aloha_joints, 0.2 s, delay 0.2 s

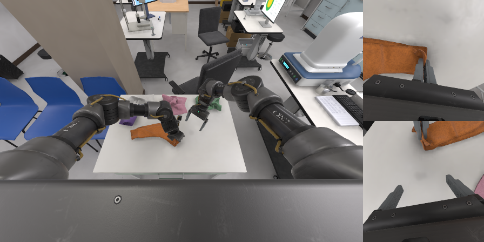R joints 75 1 -127 41 -52 45 1, 535 -84 855, -38 33 -86, 64 77 1, 108. L joints 64 10 -101 88 -62 -27 123, 440 24 834, 6 -16 -99, -63 -77 8, 4. Torso joints 872. Base. Camera 119 0 1553, 53 0 -85, 0 -100 0
[1.109, 0.173, -1.767, 1.537, -1.083, -0.464, 2.144, 0.04, 1.301, 0.017, -2.214, 0.724, -0.902, 0.790, 0.020, 0.99, 0.872, 0.000, 0.000, 0.000]

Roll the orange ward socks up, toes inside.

[1.075, 0.330, -1.684, 1.542, -0.935, -0.263, 1.964, 0.00, 1.300, 0.017, -2.214, 0.725, -0.903, 0.788, 0.021, 0.99, 0.872, 0.000, 0.000, 0.000]
